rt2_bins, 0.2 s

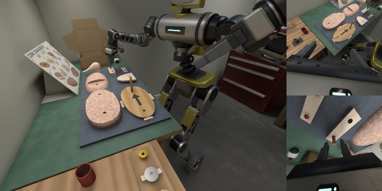R 254 -493 883, 19 -26 -95, 80 60 -1, 36. L 311 280 1092, 33 -66 -67, -92 -38 -8, 110. Base. Camera 629 454 1197, -48 -69 -54, -80 60 -6

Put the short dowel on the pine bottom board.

0 131 124 116 128 128 128 172 128 128 128 128 128 128 0 128 128 128
